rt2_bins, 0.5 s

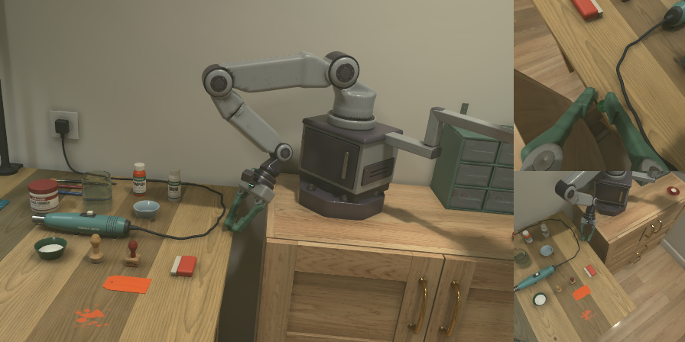R 288 -94 20, 63 -1 -77, 0 -100 1, 16. Camera 1016 721 601, -65 -67 -37, -74 67 8

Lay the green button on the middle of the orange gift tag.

0 136 119 129 128 128 128 213
